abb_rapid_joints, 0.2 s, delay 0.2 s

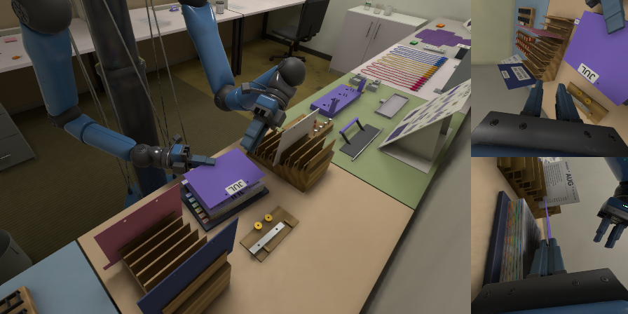R joints -21 -26 113 95 -20 -6, 428 -2 89, 76 65 -2, 1 1 100, 4. L joints -3 27 108 54 -108 43, 556 17 239, 12 -78 -61, -10 60 -79, 26. Torso joints 675. Base. Camera 869 -364 656, -50 53 -68, 70 72 5
T_ROB_R: MoveAbsJ [-21.1,-25.9,113.1,95.0,-19.7,-5.9], vmax, fine, tool0;
T_ROB_R: g_MoveTo 4.5;
T_ROB_L: MoveAbsJ [-3.1,26.7,107.6,54.5,-108.0,42.6], vmax, fine, tool0;
T_ROB_L: g_MoveTo 25.8;
Set_torso [674.6];
Set_base [0.0,0.0,0.0];

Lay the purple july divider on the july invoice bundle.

T_ROB_R: MoveAbsJ [-20.9,-25.6,111.9,93.4,-19.8,-3.4], vmax, fine, tool0;
T_ROB_R: g_MoveTo 0.2;
Set_base [0.0,0.1,0.0];
